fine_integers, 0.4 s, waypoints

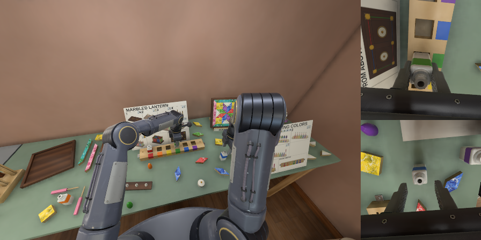R 405 -381 114, 0 0 -100, -100 0 0, 47. L 545 -98 77, 0 0 -100, -100 0 0, 31. Base. Camera 55 -19 734, 72 -16 -67, -21 -98 0
40457,-38065,11408,22140,-22212,-8,4748,54476,-9779,7696,22190,-22224,35,3147,0,0,0

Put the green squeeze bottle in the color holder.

40478,-38055,11394,22138,-22208,-10,4748,54437,-9780,6572,22315,-22177,-3,2755,-4,43,1
